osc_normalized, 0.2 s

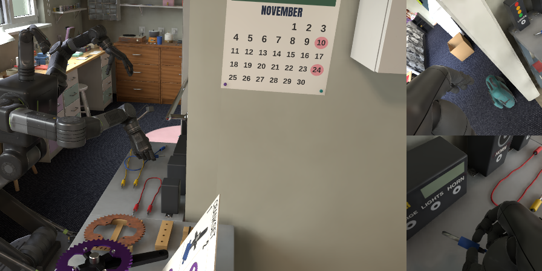R 584 -63 880, 33 38 -86, 42 -88 -23, 2, tips 18 34 107, 18 57 108, 6 45 63, -10 42 56, -22 41 51. L 314 394 1130, 0 0 -100, -100 0 0, 96, tips 15 12 123, 21 -106 124, 4 -106 125, -13 -107 122, -28 -104 102. Base. Camera 895 -1562 1578, -6 93 -36, 100 8 4

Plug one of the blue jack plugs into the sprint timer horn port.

[0.077, -0.199, -0.008, 0.083, 0.088, -0.321, 1.00, 0.000, 0.000, 0.000, 0.000, 0.000, 0.000, 0.000, 0.000, 0.000, 0.000, 0.000, 0.000, 0.000, 0.000, 0.000, 0.000, 0.000, 0.000, 0.000, 0.000, 0.000, -1.00, 0.000, 0.000, 0.000, 0.000, 0.000, 0.000, 0.000, 0.000, 0.000, 0.000, 0.000, 0.000, 0.000, 0.000, 0.000, 0.000, 0.000, 0.000]
